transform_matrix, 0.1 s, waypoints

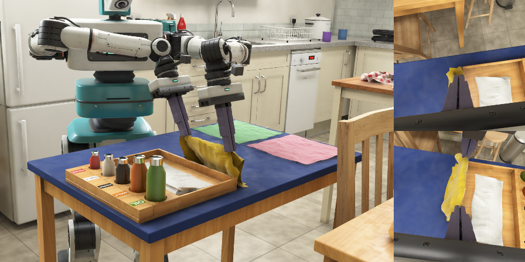R 495 144 110, 43 21 -88, 44 -90 0, 2. L 654 222 109, 26 13 -96, 44 -90 0, 1. Base. Camera 1789 -234 480, -92 29 -26, 29 96 3
right matrix: 0.788 0.439 0.433 0.495 0.384 -0.899 0.213 0.144 0.482 -0.002 -0.876 0.110; gripper: 0.002
left matrix: 0.858 0.443 0.262 0.654 0.422 -0.897 0.132 0.222 0.293 -0.003 -0.956 0.109; gripper: 0.001
base: 0.000 0.000 0.000

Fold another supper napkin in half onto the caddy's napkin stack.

right matrix: 0.788 0.435 0.437 0.497 0.381 -0.901 0.210 0.127 0.484 0.001 -0.875 0.106; gripper: 0.001
left matrix: 0.863 0.438 0.251 0.656 0.421 -0.899 0.121 0.204 0.279 0.002 -0.960 0.105; gripper: 0.000
